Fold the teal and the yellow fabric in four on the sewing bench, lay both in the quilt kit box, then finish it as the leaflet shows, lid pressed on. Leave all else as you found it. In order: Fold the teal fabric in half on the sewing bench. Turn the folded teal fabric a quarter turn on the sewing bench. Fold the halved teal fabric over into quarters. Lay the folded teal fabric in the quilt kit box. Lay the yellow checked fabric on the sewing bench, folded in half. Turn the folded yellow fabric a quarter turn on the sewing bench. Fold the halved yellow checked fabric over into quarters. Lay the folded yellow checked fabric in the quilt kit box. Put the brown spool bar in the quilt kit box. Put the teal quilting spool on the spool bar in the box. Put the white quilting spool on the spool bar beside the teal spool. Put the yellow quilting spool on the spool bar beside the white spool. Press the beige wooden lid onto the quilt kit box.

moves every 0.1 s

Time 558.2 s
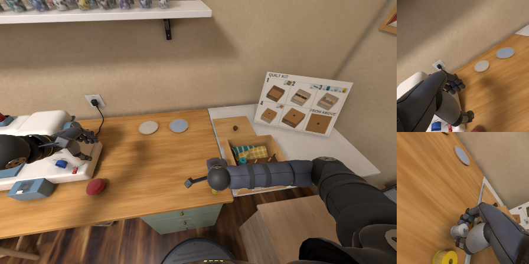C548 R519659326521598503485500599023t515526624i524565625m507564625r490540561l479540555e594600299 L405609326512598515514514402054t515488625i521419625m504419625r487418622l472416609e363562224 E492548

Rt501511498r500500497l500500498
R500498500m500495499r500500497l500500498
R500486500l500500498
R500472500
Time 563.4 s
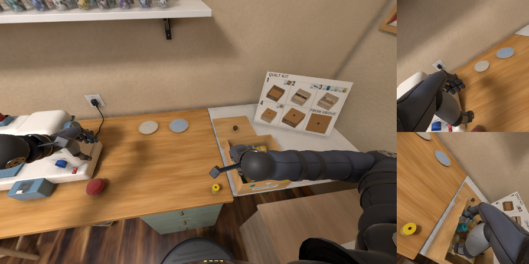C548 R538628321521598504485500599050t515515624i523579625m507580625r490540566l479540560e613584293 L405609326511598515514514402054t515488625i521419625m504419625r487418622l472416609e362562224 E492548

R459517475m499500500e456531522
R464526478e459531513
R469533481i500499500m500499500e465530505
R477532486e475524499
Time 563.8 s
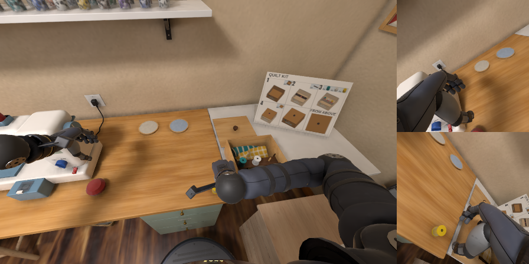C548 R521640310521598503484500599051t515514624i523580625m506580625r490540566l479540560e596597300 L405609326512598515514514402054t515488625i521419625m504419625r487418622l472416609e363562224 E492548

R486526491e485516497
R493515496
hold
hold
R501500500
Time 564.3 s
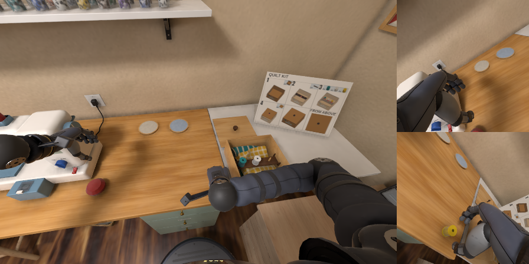C548 R519646309521598503484500599050t515514624i523579625m506579625r490540566l479540560e592602299 L405609326512598515514514402054t515488625i521419625m504419625r487418622l472416609e363562224 E492548

hold
hold
R501509501
R502517503
R502521503
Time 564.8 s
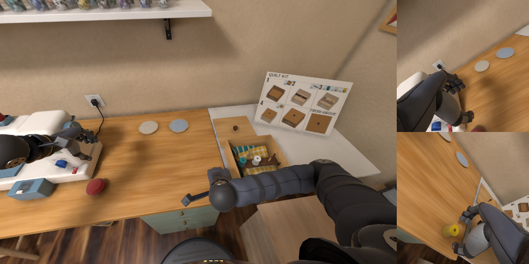C548 R519649309521598503484500599050t515514624i523579625m506579625r490540566l479540560e593603298 L405609326512598515514514402054t515488625i521419625m504419625r487418622l472416609e363562224 E492548

R501521501
R501521500
R500518500
R500510500
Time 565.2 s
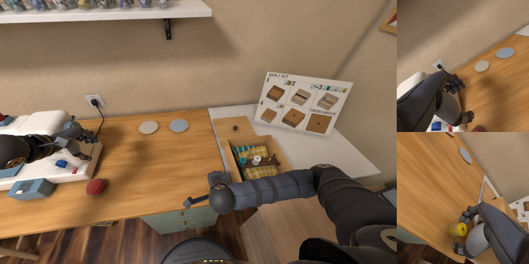C548 R519658310521598503485500599050t515514624i523579625m506579625r490540566l479540560e594605295 L405609326512598515514514402054t515488625i521419625m504419625r487418622l472416609e363562224 E492548

hold
R500500500
Rt500504500i500496500m500496500
Rt500512500i500488500m500488500
Ri500488500m500488500
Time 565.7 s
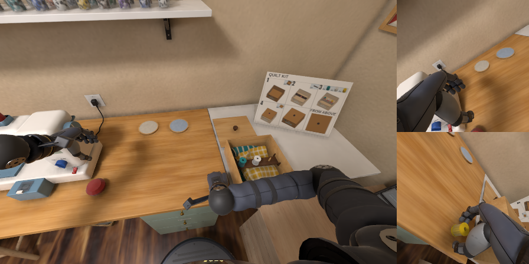C548 R519659310521598503484500599042t515518624i523574626m507575625r490540566l479540560e594605295 L405609326512598515514514402054t515488625i521419625m504419625r487418622l472416609e363562224 E492548

Rt500510500i500489500m500489500
Rt500507500m500495500
Rt500498500m500497500
Rt501504499i500497499m500497499l500500499
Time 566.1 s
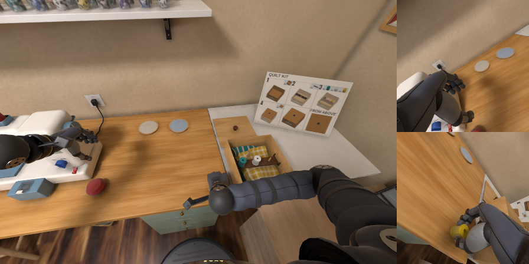C548 R519659310521598503484500599025t515525624i524565626m507566626r490540566l479540560e594605295 L405609326512598515514514402054t515488625i521419625m504419625r487418622l472416609e363562224 E492548

Rt501511497i499494498m499494497r500500497l500500497
Rt502518495i499492497m499493497l501500497
Rr500500497
Rt501518495i499491497m500492497r500500497l501501498
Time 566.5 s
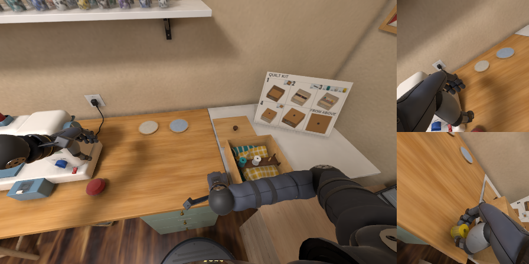C548 R519659310521598503484500599022t515527624i524564625m506564625r490540563l479540557e593605295 L405609326512598515514514402054t515488625i521419625m504419625r487418622l472416609e363562224 E492548

Rl500500498
Rr500500497l500500498
R500498500r500500497l500500498
R500486500e500494506
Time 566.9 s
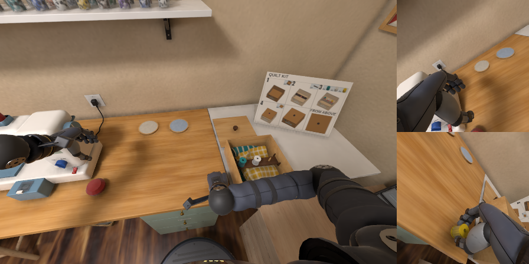C548 R519659310521598503484500599022t515527624i524564625m506564625r490540559l479540554e593605295 L405609326512598515514514402054t515488625i521419625m504419625r487418622l472416609e363562224 E492548

R500472501r500501498l500501498e499490510
R499460506e498487513
R499453512e497485515
R499451518r499501499l500501498e497481516
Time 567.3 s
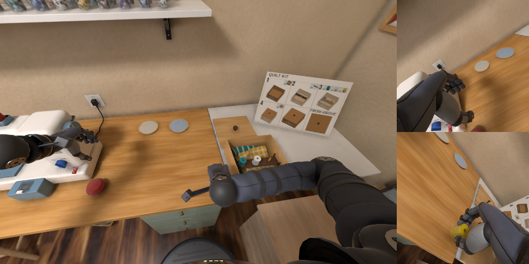C548 R519643312520598503485500599022t515527624i524564625m506564625r491541558l478541552e593600300 L405609326512598515514514402054t515488625i521419625m504419625r487418622l472416609e363562224 E492548

R503455522e502478515
R519467522
R536480521r500501499
R547490519
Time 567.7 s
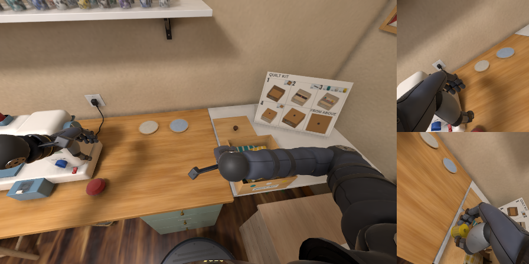C548 R524629320521598503484500599022t515527624i524564625m506564625r490542557l478542551e601590301 L405609326512598515514513402054t515488625i521419625m504419625r487418622l472416609e363562224 E492548

R551497516
R552500515500501500500e550470463
R551500515e544467462
R551499515501501500500e538466460
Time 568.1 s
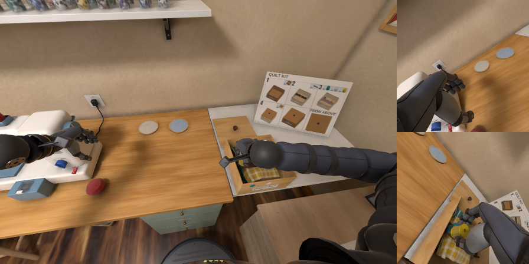C548 R548628328521598502485501599022t515527624i524564625m506564625r490542556l478542551e621577287 L405609326512598515514514402054t515488625i521419625m504419625r487418622l472416609e362562224 E492548

R551499515
R552499515
R551500515
R548504514
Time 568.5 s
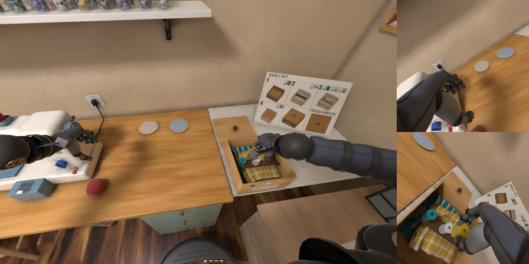C548 R570628335521598503486500599022t515527624i524564625m506564625r490542556l478542551e633565270 L405609326512598515514514402054t515488625i521419625m504419625r487418622l472416609e362562224 E492548

R542508513
R528515509
R514520504
R504515501
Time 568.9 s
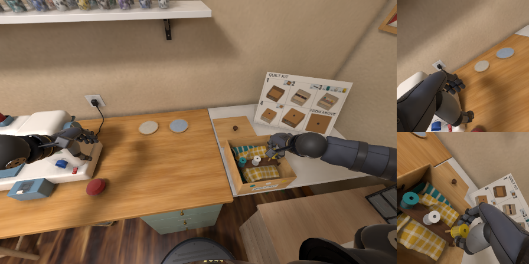C548 R582634339521598503486500599022t515527624i524564625m506564625r490542556l478542551e635561264 L405609326512598515514514402054t515488625i521419625m504419625r487418622l472416609e362562224 E492548

hold
hold
hold
hold
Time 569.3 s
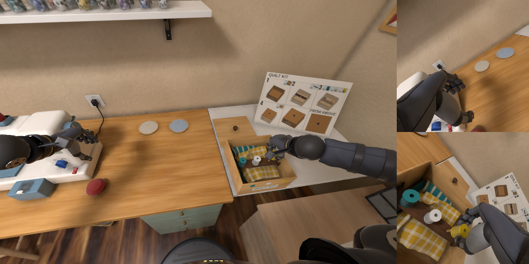C548 R583635339521598503486500599022t515527624i524564625m506564625r490542556l478542551e635561264 L405609326512598515514514402054t515488625i521419625m504419625r487418622l472416609e363562224 E492548

R499509501500501500500
R498518502
R498523502
R499522500
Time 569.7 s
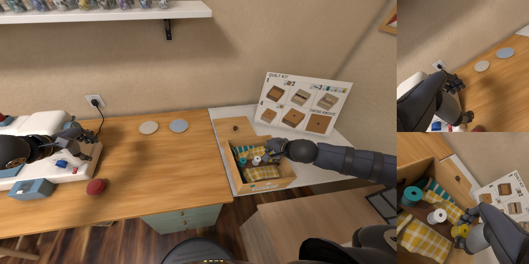C548 R582642339521598503486500599022t515527624i524564625m506564625r490542556l478542551e635564266 L405609326512598515514514402054t515488625i521419625m504419625r487418622l472416609e363562224 E492548

R500515499
hold
hold
hold
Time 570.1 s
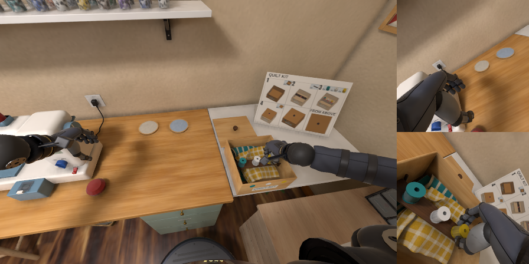C548 R582645339521598503486500599022t515527624i524564625m506564625r490542556l478542551e634566267 L405609326512598515514514402054t515488625i521419625m504419625r487418622l472416609e362562224 E492548

R500500500t502514496i498493498m500494498r500501500
Rt501505499i499497499m500498499
Rt500499500i500501500m500501500r500499500
Rt500498500i500502500m500502500r500499500
Rt500497500i500503500m500503500
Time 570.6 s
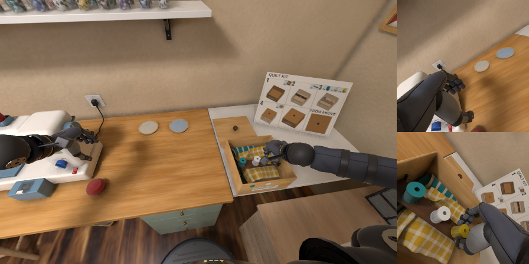C548 R582645339521598503486500599025t515526624i524565625m506565625r490542556l478542551e634566267 L405609326512598515514514402054t515488625i521419625m504419625r487418622l472416609e363562224 E492548

Rt500496500i500504500m500504500
Rt500493500i500508500m500509500r500498502l500499501
Rt500495500i500507500r500499506l500498505
Ri500505500r500500505l500498504
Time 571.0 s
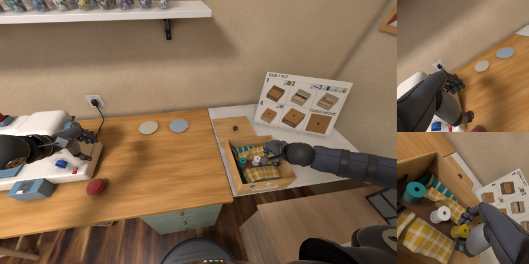C548 R582645339521598503486500599039t514519624i524573625m506574625r490540559l478541552e634566267 L405609326512598515514514402054t515488625i521419625m504419625r487418622l472416609e363562224 E492548

Rr500500504l501499506
R500498500i500501500
R500487500r500500502l501500504
R500473500t501499500i500501500m500501500r500500502l500500502
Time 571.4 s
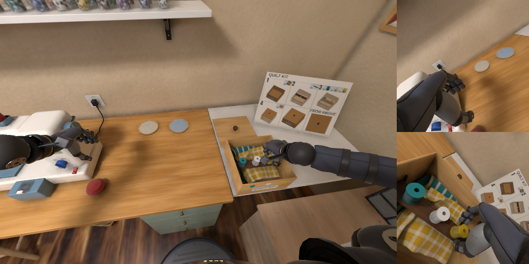C548 R582644339521598503486500599042t514519624i524575625m506575625r490541563l479539558e634565267 L405609326512598515514514402054t515488625i521419625m504419625r487418622l472416609e363562224 E492548

R497461499r500500502
R493455499500500501500t500498500i500502500m500502500r500500502
R484462496499500506500
R475474494498500512500t500498500i500502500m500502500r500500501
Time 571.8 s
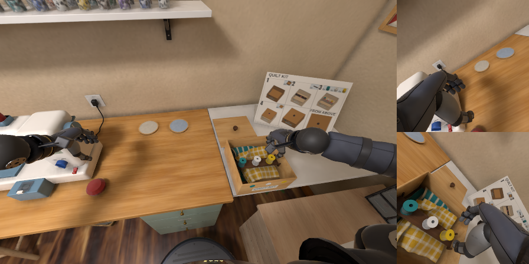C548 R580628339519598503486499599044t515517624i524576625m506577625r490541565l478539559e636560264 L405609326512598515514514402054t515488625i521419625m504419625r487418622l472416609e363562224 E492548

R472485493497500514500
R474491494498500513500
R483496496499500508500
hold
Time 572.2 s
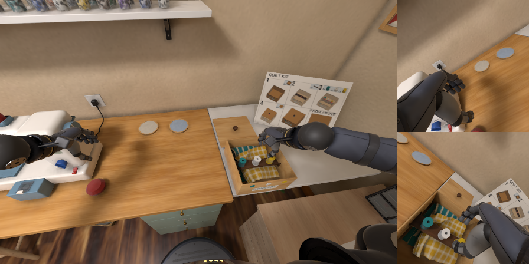C548 R568622336501600500486500599047t515516624i524578625m506578625r490541566l478539559e635559264 L405609326512598515514514402054t515488625i521419625m504419625r487418622l472416609e363562224 E492548

hold
hold
hold
R497502516
R493504533
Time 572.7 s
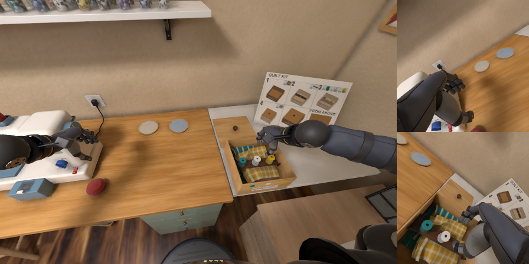C548 R566622340500600500487500599047t515516624i524578625m506578625r490541566l478539559e635561267 L405609326512598515514514402054t515488625i521419625m504419625r487418622l472416609e362562225 E492548

R490505547500499500500e485518536
R489506552
R488505554
R488506553
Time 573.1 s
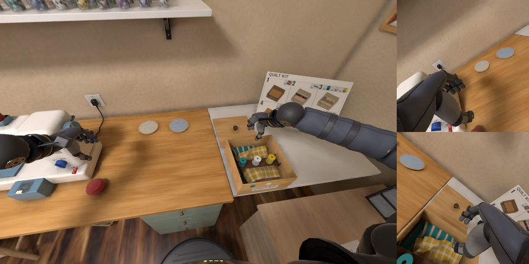C548 R562624362500600499486501599047t515516624i524578625m506578625r490541566l478539559e627568282 L405609326512598515514514402054t515488625i521419625m504419625r487418622l472416609e363562224 E492548

R489505554
R489506554
R489511553
R489518551501500500500
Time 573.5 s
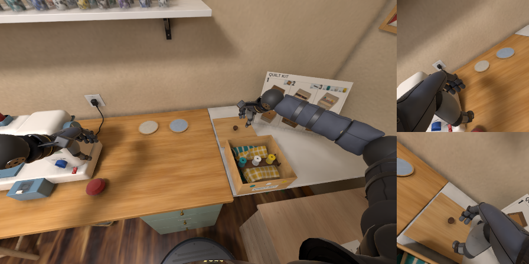C548 R557628384500600499485501599047t515516624i524578625m506578625r490541566l478539559e614575297 L405609326511598515514514402054t515488625i521419625m504419625r487418622l472416609e363562224 E492548

R491530543
R494539534e470514519
R497540522501500500500
R499533514
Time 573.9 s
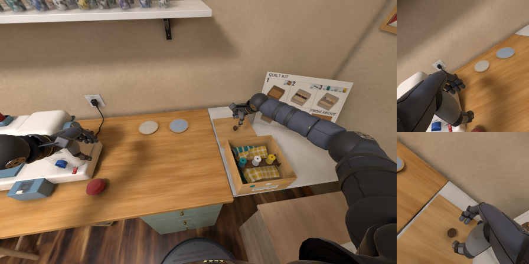C548 R554643397500600499485501599047t515516624i524578625m506578625r490541566l478539559e601581306 L405609326512598515514514402054t515488625i521419625m504419625r487418622l472416609e363562224 E492548

R500520505
R500507501
hold
hold
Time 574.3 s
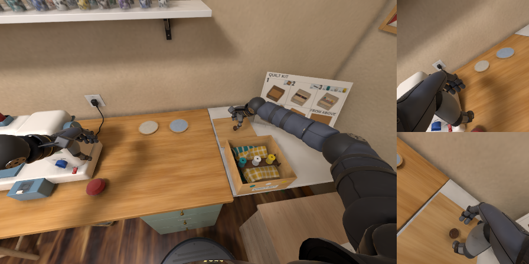C548 R554646398500600500485500599047t515516624i524578625m506578625r490541566l478539559e599583307 L405609326512598515514514402054t515488625i521419625m504419625r487418622l472416609e363562224 E492548

R502512500
R503524499
R502528499
R502523500
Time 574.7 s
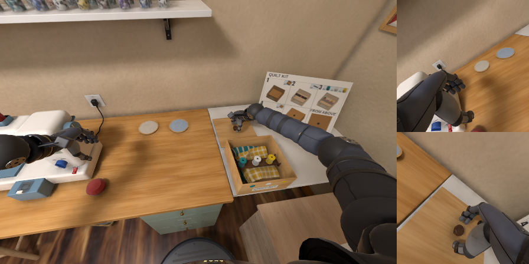C548 R555654398500600500485500599047t515516624i524578625m506578625r490541566l478539559e597586306 L405609326512598515514514402054t515488625i521419625m504419625r487418622l472416609e362562224 E492548

R501514500
hold
hold
Rt500504500i500496500m500496500
Rt500512500i500489500m500488500
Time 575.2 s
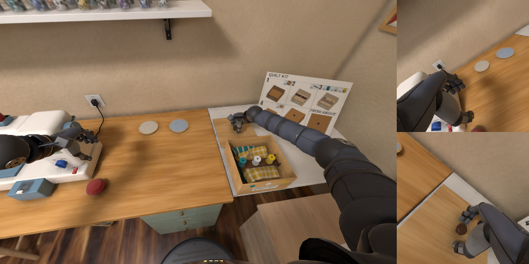C548 R555658398500600500485500599046t515516624i524577625m506578625r490541566l478539559e596588306 L405609326512598515514514402054t515488625i521419625m504419625r487418622l472416609e363562224 E492548

Ri500489500
Rt500510500i500489500m500488500
Rt500508501i499500500m500501500
Rt500499500i499500500m500499499
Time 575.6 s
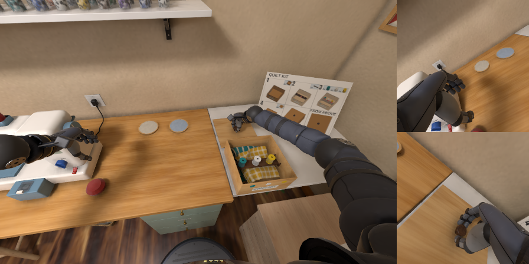C548 R555658398500600500485500599023t515528624i524566625m506566626r490541566l478539559e596588306 L405609326512598515514514402054t515488625i521419625m504419625r487418622l472416609e363562224 E492548

Rt501511496i499494498m500494497r500500498l500500499
Rt502522491i498486496m500486495r500500497l501500497
Rt503528488i498484495m499485494
Rt503527489i498486495r500500497l501501497
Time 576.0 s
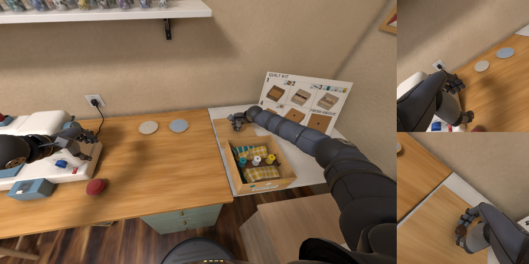C548 R555658398500600500485500599020t515530623i523565625m506565624r490541563l479539557e596588306 L405609326512598515514514402054t515488625i521419625m504419625r487418622l472416609e362562224 E492548

Rt503529488i498484495m499485494r500500497
Rm500484494l500500498
Rr500500497l500500498
R500498500l500500498
